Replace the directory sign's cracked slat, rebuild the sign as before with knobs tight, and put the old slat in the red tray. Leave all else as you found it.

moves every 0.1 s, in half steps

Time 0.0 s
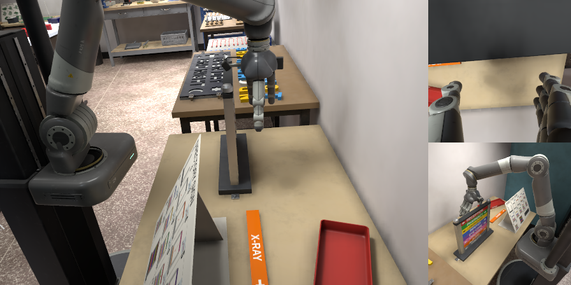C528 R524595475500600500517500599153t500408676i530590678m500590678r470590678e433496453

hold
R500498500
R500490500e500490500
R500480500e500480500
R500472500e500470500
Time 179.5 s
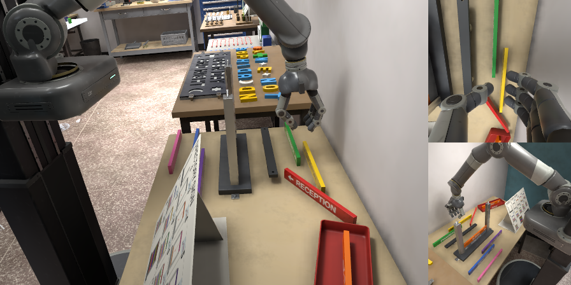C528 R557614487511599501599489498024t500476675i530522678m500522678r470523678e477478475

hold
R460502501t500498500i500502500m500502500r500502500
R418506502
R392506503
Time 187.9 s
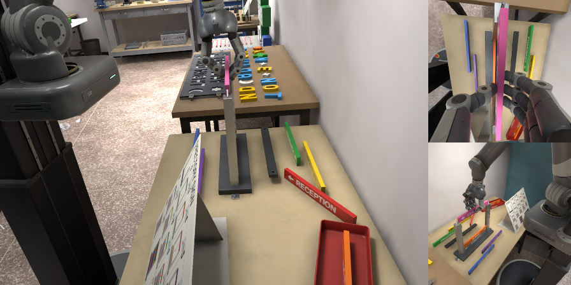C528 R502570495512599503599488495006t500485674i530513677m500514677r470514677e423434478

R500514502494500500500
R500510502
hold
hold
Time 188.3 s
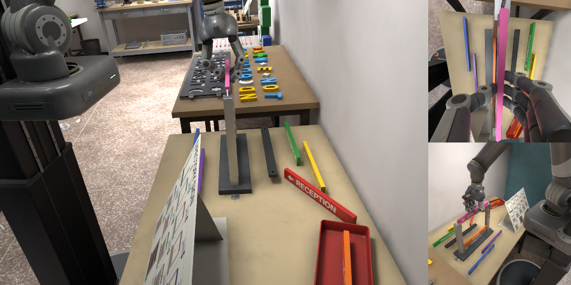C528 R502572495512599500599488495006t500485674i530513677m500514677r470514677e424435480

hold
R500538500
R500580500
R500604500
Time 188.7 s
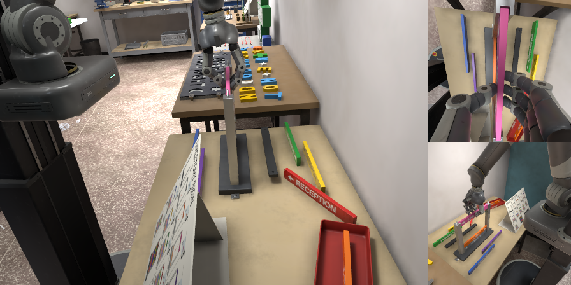C528 R502581495512599500599488495006t500485674i530513677m500514677r470514677e430438484

R500610500e569550539
R498612498
R500614498
R500610500
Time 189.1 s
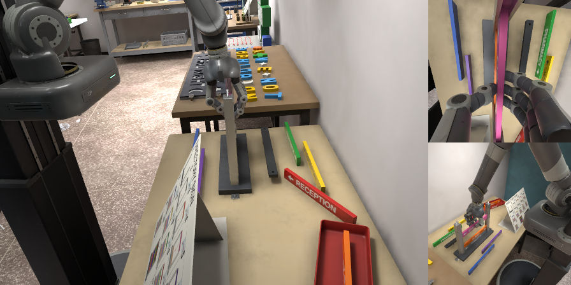C528 R502606495512599499599488495006t500485674i530513677m500514677r470514677e446451491

R498596500
R498570500
R500542500t500521490i500486494m500489496r500488495
R500518500t500507497i500495498m500496499r500496499
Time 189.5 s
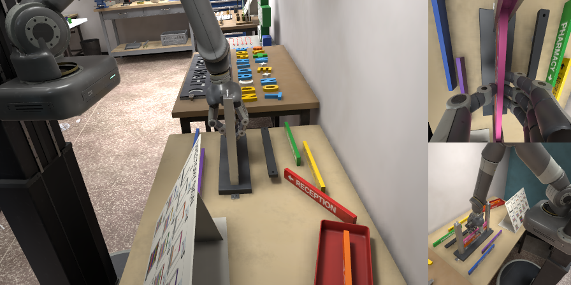C528 R502622495512599500599488495006t500485674i530513677m500514677r470514677e458462492

R500504500t500499500i500501500m500501500r500501500
Rt500498500i500502500m500502500r500502500
Rt500497500i500503500m500503500r500503500
Rt500496500i500504500m500504500r500504500
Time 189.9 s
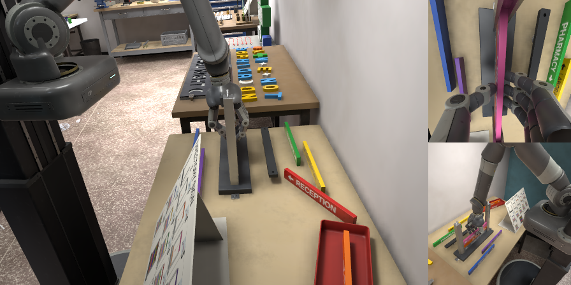C528 R502623496512599500599488495011t500482675i530516678m500516677r470516677e458462492

Rt500493500i500507500m500506500r500506500
Rt500494501m500505501
Rm500504501r500504501
hold
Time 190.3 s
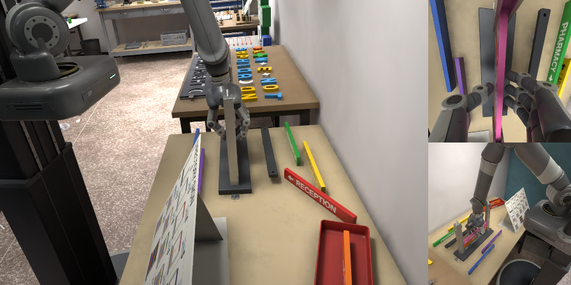C528 R502623495512599500599488495023t500476675i530522678m500522678r470522678e458462492

hold
hold
R498466500
R492430495t500498500i500502500m500502500r500501500
R464420476
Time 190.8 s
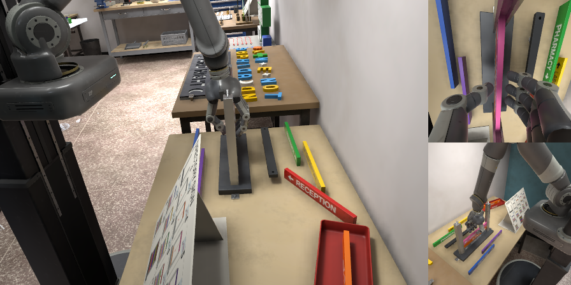C528 R502615495512599500599488495024t500475676i530523678m500523678r470523678e453456491

R437440454
R428492449498498502500r500501500
R430544451
R433570453
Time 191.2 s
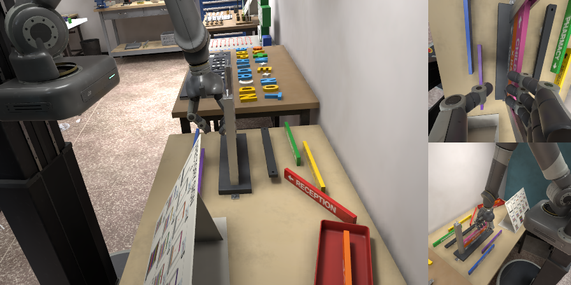C528 R487612485512599500599488496027t500474676i530524678m500524678r470524678e450449482

R435572452500498502500
R441570458
R460568475
R481560489
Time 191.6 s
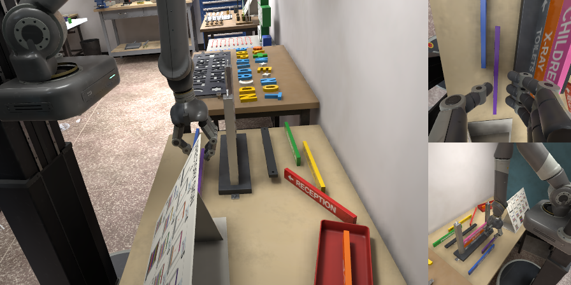C528 R475628476511599500599489497028t500474676i530524678m500524678r470525678e467461471

R494534496
hold
hold
hold
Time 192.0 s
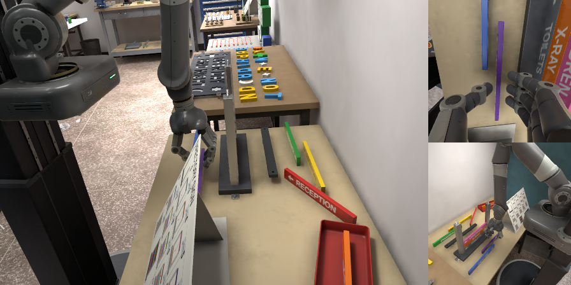C528 R474633476511599500599489497028t500474676i530524678m500524678r470525678e471465470

R502528502
R500552502t500503500i500497500m500496500r500496500
R500556500500498500500t500503499i500499500m500498500r500497499
R500544500t500512496i500494499m500494498r500493498
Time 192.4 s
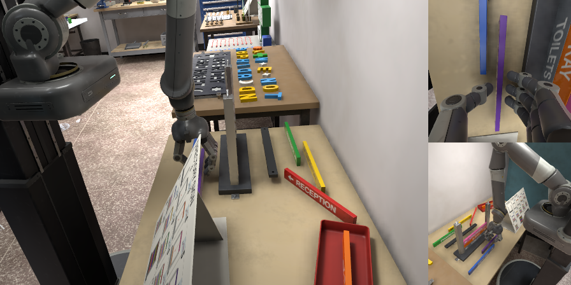C528 R474641476511599500599489498024t500475675i530523678m500522678r470522678e477474470

R500526500500500500500t500506500i500494500m500495500r500495500
Rt500508501i500491500
Rt500500502i500497501r500497501
Rt500502501i500496500m500496500r500496500
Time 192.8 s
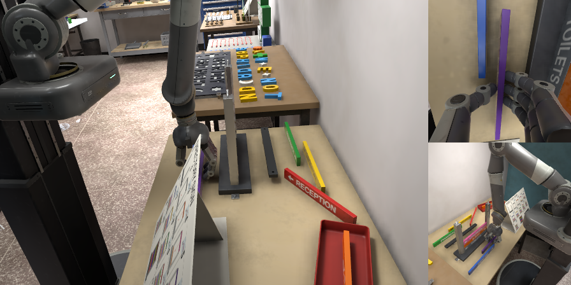C528 R474645476511599500599489498013t500482675i530517678m500518678r470518678e479478470

Rt500499500i500499500m500499500r500498500
Rt500512495i500493498m500494498r500494498
Rt500524488i500488495m500489495r500489495
R498494500t500531483i500483493m500484493r500484493
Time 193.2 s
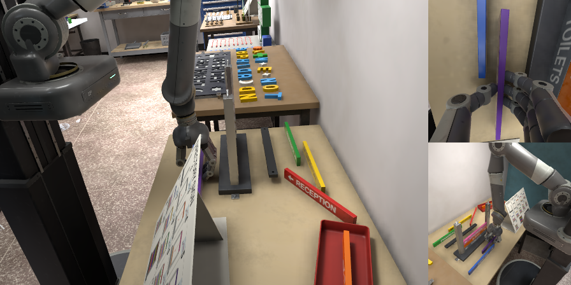C528 R474645476511599500599489498007t500485675i530515678m500515677r470515678e479478470

R500466500r500484493
R500432500i500483493m500484494r500484493
R504408502t500528485
R511396507
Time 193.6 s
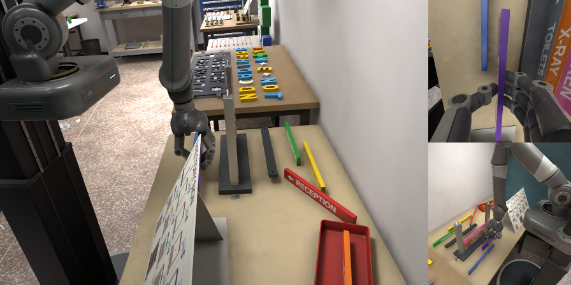C528 R475632476511599500599489498006t500486674i530514678m500515677r470515677e470464471

R521390513
R527386520500500500500
R532382526502500500500
R534378526e375428515
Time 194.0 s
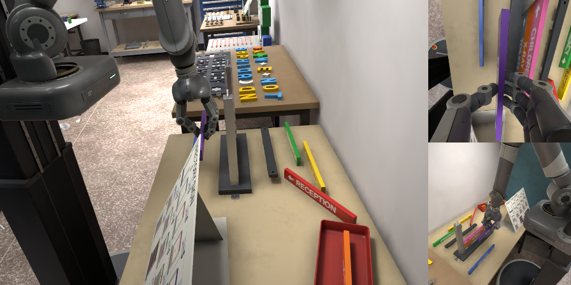C528 R480606480512599501599488498006t500486674i530514677m500514677r470515677e444443476

R534374524e382440498
R536374522500502500500
R536374524
R538374523
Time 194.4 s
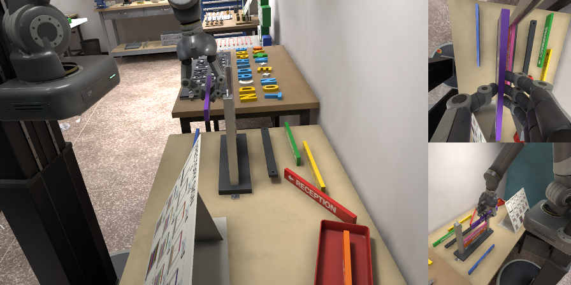C528 R487578486512599502599488497006t500486674i530514677m500514677r470515677e421431471

R538374525500500500500
R540380525
R548434531
R559506538500502500500
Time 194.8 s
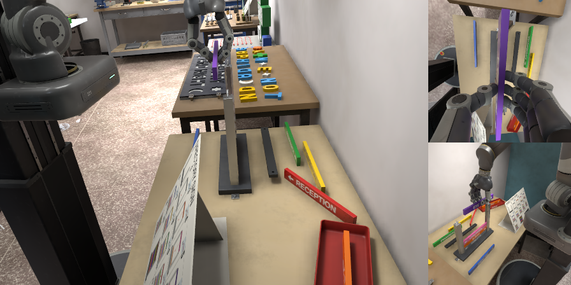C528 R496555491513599503599488497006t500486674i530514677m500514677r470515677e413428464

R548550533
R523556516
R504534502
hold
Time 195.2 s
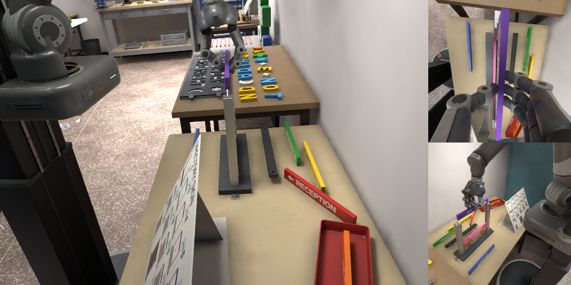C528 R502565496512599503599488496006t500486674i530514678m500514677r470515677e422432474

R500502500
hold
hold
R500504498
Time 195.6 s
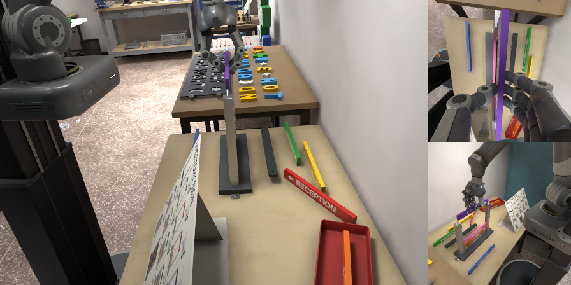C528 R502566496512599503599488496006t500486674i530514677m500514677r470515677e422432473

R500512500502500498500
R498518500
R498516498
R500510496
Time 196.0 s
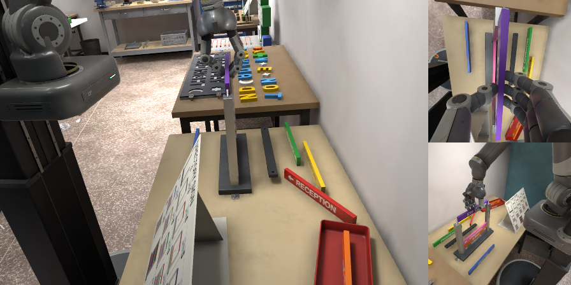C528 R502569496513599504599487496006t500486674i530514677m500514677r470515677e423433474

R502506494
R500504496498500500500
R500504498496500500500
R500508500496500500500
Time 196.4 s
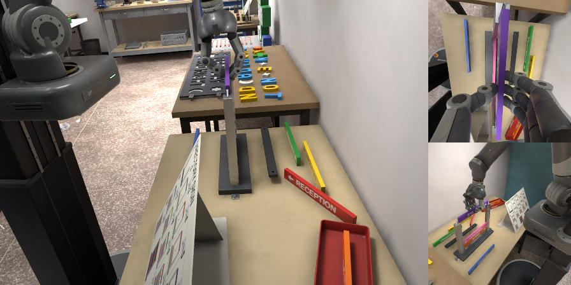C528 R502570495513599502599487496006t500486674i530514677m500514677r470515677e424433475

R500514502496500500500
R500512502496500500500
hold
hold
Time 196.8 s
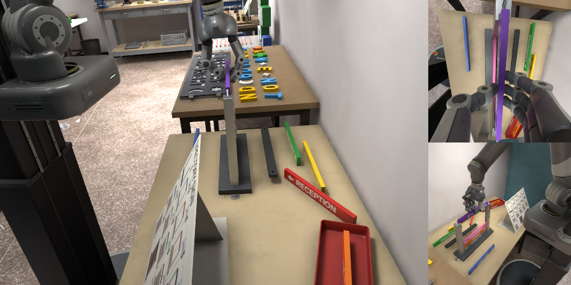C528 R502573495513599500599487496006t500486674i530514678m500514677r470515677e425434478

hold
R500530498
R500564500
R500588500
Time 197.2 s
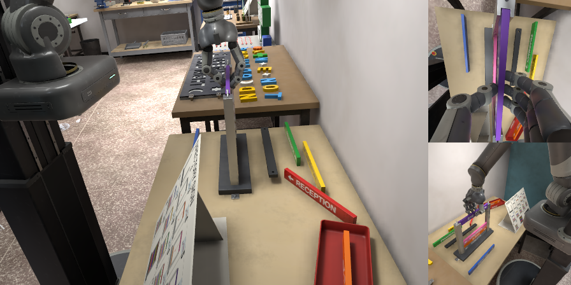C528 R502579495513599500599487496006t500486674i530514678m500514677r470515677e429437480

R500598500
R498600500t500527486i500482492m500484493r500484493
R500598500
R500588500
